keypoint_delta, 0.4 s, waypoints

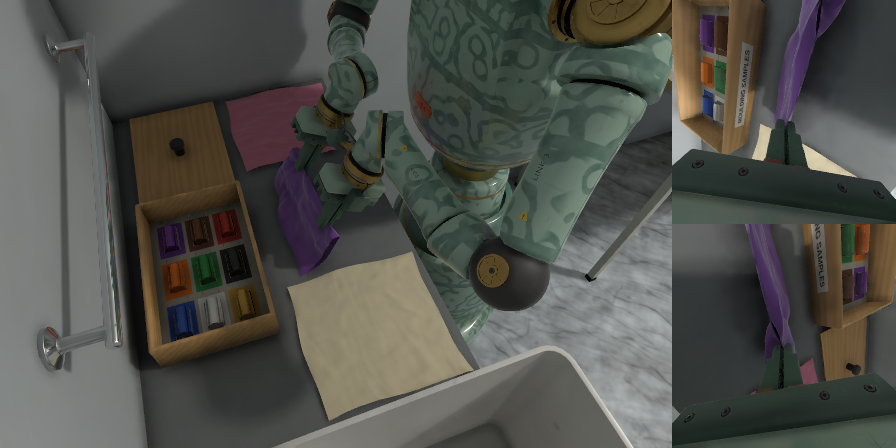R -71 696 658, -47 87 -16, -82 -50 -28, 3. L -24 695 516, -47 87 -15, 82 49 28, 2. Base. Camera 782, 0 81 59, 100 1 0

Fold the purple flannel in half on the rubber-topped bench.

R521513506497498500504503502 L522513504496498497504503499 B499500500
